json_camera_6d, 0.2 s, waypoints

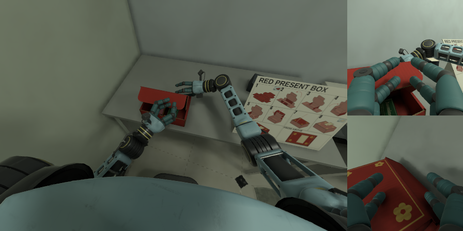R 48 -143 660, -81 1 58, 58 5 81, 69, tips 19 -43 131, 19 42 131, -19 42 131, -19 -43 131. L -12 -44 482, 63 -72 28, 77 54 -34, 17, tips 19 17 131, 19 -17 131, -19 -16 131, -19 16 131. Base. Head 8 58. Camera 1371, 0 -53 -85
{"right": {"position": [0.048, -0.143, 0.660], "rotation": [0.020, -0.999, 0.050, 0.583, 0.052, 0.810], "gripper": 0.069, "thumb": [0.019, -0.043, 0.131], "index": [0.019, 0.042, 0.131], "middle": [-0.019, 0.042, 0.131], "ring": [-0.019, -0.043, 0.131]}, "left": {"position": [-0.012, -0.044, 0.482], "rotation": [-0.094, -0.434, -0.896, 0.767, 0.542, -0.343], "gripper": 0.017, "thumb": [0.019, 0.017, 0.131], "index": [0.019, -0.017, 0.131], "middle": [-0.019, -0.016, 0.131], "ring": [-0.019, 0.016, 0.131]}, "base": [0.000, 0.000, 0.000], "head": [0.141, 1.010]}

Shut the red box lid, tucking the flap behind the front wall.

{"right": {"position": [0.048, -0.141, 0.660], "rotation": [0.012, -0.999, 0.043, 0.580, 0.042, 0.813], "gripper": 0.070, "thumb": [0.019, -0.043, 0.131], "index": [0.019, 0.043, 0.131], "middle": [-0.019, 0.043, 0.131], "ring": [-0.019, -0.043, 0.131]}, "left": {"position": [-0.009, -0.033, 0.511], "rotation": [-0.091, -0.437, -0.895, 0.765, 0.544, -0.344], "gripper": 0.017, "thumb": [0.019, 0.017, 0.131], "index": [0.019, -0.016, 0.131], "middle": [-0.019, -0.016, 0.132], "ring": [-0.019, 0.016, 0.131]}, "base": [-0.001, 0.000, 0.000], "head": [0.141, 1.010]}
